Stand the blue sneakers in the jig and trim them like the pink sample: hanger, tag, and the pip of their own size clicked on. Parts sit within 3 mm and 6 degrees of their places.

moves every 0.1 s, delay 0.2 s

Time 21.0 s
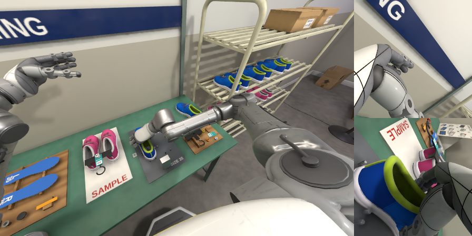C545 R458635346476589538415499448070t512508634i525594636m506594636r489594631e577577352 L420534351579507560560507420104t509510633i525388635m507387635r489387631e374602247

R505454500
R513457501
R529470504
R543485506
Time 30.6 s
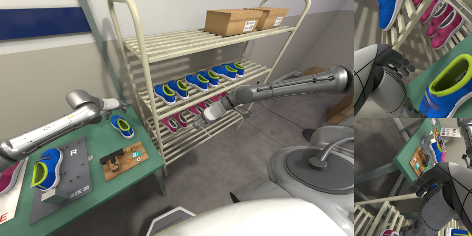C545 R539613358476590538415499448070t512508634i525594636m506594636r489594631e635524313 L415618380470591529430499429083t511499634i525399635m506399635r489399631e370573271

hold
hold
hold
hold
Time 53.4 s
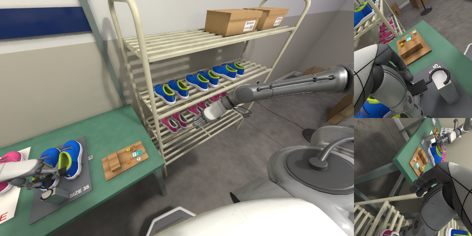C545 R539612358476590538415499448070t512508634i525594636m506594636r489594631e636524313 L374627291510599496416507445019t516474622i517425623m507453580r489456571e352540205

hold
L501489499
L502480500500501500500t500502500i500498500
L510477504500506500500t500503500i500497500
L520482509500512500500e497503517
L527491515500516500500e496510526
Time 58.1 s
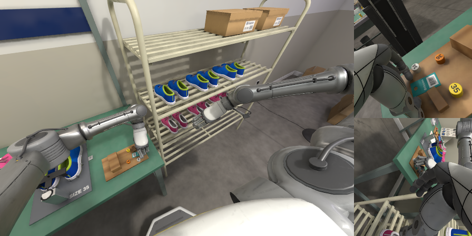C545 R539613358476590538415499448070t512508634i525594636m506594636r489594631e635524313 L454649335491599491458505591018t516474622i517425623m507453580r489456571e402579297

Li501505500
Lt500496500i500505500
Lt500499500i500502500
Lt500498500i500502499m500500499r500500499
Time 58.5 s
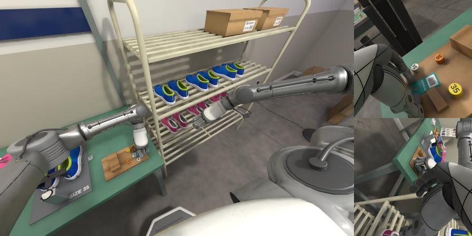C545 R539613358476590538415499448070t512508634i525594636m506594636r489594631e635524313 L454649335491599491458505591012t516470622i518431624m507453580r489456571e401579297

Lm500500497r500500497
Lt500497500i500503499m500500497
Lm500500497r500500497
hold
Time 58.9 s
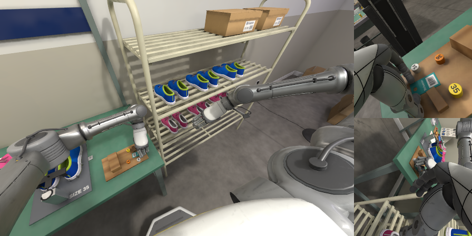C545 R539613358476590538415499448070t512508634i525594636m506594636r489594631e635524313 L454649335491599490458505591012t516470622i518431624m507453579r489456570e401579297

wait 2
L499499499
hold
L499498499
L500497499
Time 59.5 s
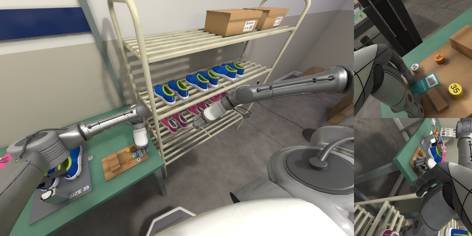C545 R539613358476590538415499448070t512508634i525594636m506594636r489594631e635524313 L454649335491599490458505591012t516470622i518431624m507453576r489456567e401579297

L500495498
L499488498e498491502
L495480497500498500500
L485478493500492500500
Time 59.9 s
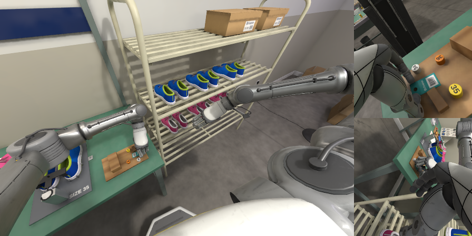C545 R539613358476590538415499448070t512508634i525594636m506594636r489594631e635524313 L454648334491599490458505591012t516470623i518431624m507453576r489456567e401578297

L475480487500485500500
L468482484500481499500
L466483484500481499500
L466484484499481500500e464490470
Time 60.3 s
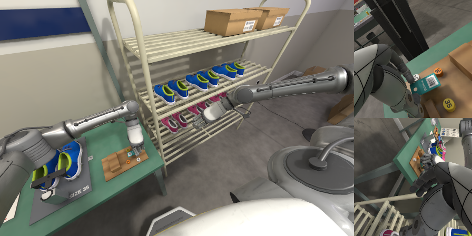C545 R539613358476590538415499448070t512508634i525594636m506594636r489594631e635524313 L448641332491599490449504586012t516470623i518431624m507453576r489456567e392574293

L467484484499480500500e466486470
L467484484499480500500
L467484484500481500500
L467484484500481499500
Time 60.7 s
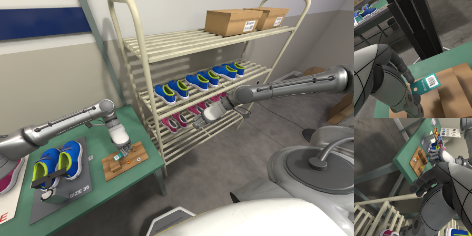C545 R539613358476590538415499448070t512508634i525594636m506594636r489594631e635524313 L433633325495599488424505565012t516470623i518431624m507453576r489456567e373567277

L466484484500481499500
L466484484500481500500
L467484484499481500500
L467485484499481500500
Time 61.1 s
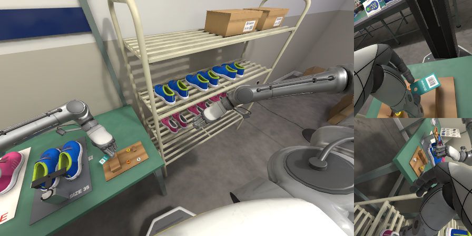C545 R539613358476590538415499448070t512508634i525594636m506594636r489594631e635524313 L421627320499599487411505545012t516470623i518431624m507453576r489456567e364564264

L467486483500481500500e484483462
L467489483500481500500e486483461
L467491484500481500500e489484463
L467495484500480500500e491486462
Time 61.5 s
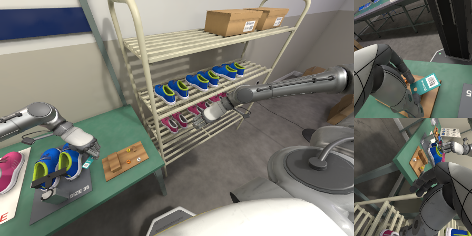C545 R539613358476590538415499448070t512508634i525594636m506594636r489594631e636524313 L408621313502599487402505519012t516470623i518431624m507453576r489456567e356557247

L467499484500481500500e493489463
L467501484500481500500e495487466
L467500484500481500500t499497499m500500499r500499499
L468500483500481500500
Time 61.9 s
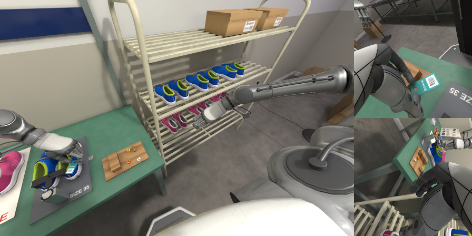C545 R539613358476590538415499448070t512508634i525594636m506594636r489594631e636524313 L394619307506599488401505491012t516470623i518431624m507453576r489456567e352550231

L468500484500481500500t499497499
L469500484500482500500t499497499
L471500485500483500500t499497499
L478500489500487500500t499497499
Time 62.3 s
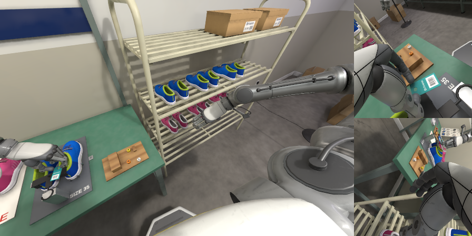C545 R539613358476590538415499448070t512508634i525594636m506594636r489594631e636524313 L381619301509599490407505464012t516470622i518431624m507453575r489455566e351545217

L486500492500491500500t499497499
L493499496t499497499
Lt499497499
L500499499500500501500t499497499
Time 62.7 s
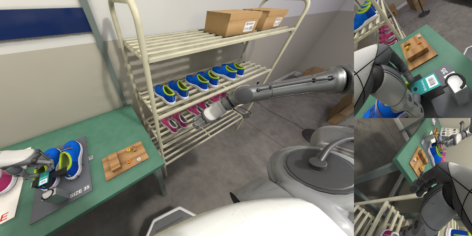C544 R539613358476590538415499448070t512508634i525594636m506594636r489594631e636524314 L371620296511599492416505446012t516470622i518431624m507453575r489455566e352541209

L501500499t499497499
Lt499497499
Lt499497499
Lt499497499
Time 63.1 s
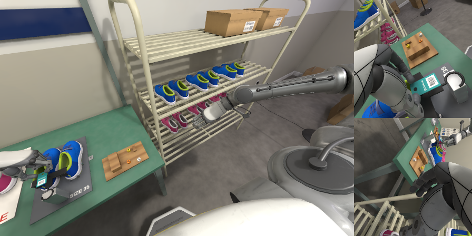C545 R539613358476590538415499448070t512508634i525594636m506594636r489594631e636524313 L370620296511599492417505445012t516470622i518431624m507453575r489455566e352540208

L501503500t499497499
L502509501499500499500t499497499
L502513500t499497499
L501513500499500500500t499497499
L500510499t499497499
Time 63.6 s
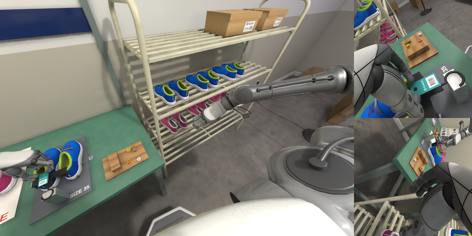C544 R539613358476590538415499448070t512508634i525594636m506594636r489594631e636524314 L371621296511599492417505445012t516470622i518431624m507453575r489455566e352542209

L501508499500500500500t499497499
L501506499t499497499
Lt499497499
Lt499497499
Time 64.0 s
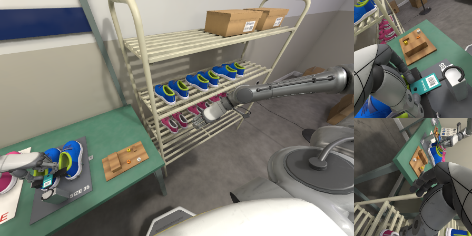C545 R539613358476590538415499448070t512508634i525594636m506594636r489594631e636524313 L371626296512599491417504445012t516470622i518431624m507453575r489455566e351544211

Lt499497499
Lt499497499
Lt499499500i500502499
Lt500500501i500501500
Lt500501500i500499500
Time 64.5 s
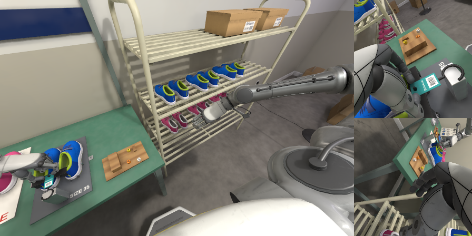C545 R539613358476590538415499448070t512508634i525594636m506594636r489594631e636524313 L371627296512599491417505445012t516470622i518431624m507453575r489455566e351545211

hold
Lt500502500i500496500m500500501r500500501
Lt499505500i499493500m500500503r500501503
Lt499506500i499493500m500500504r500501504
